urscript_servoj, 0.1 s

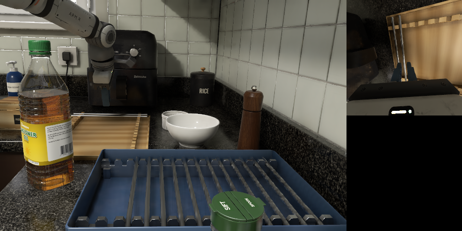R joints -61 63 46 12 54 57, 421 720 992, 1 34 -94, -4 -94 -34, 14. Torso joints 569. Base. Camera 548 -226 1199, 10 96 -26, 100 -9 3
servoj([-1.0611, 1.1043, 0.7967, 0.2020, 0.9366, 1.0026])
rq_move(222)
set_torso([0.569])
set_base([0.000, 0.000, 0.0000])

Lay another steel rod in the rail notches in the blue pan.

sync()
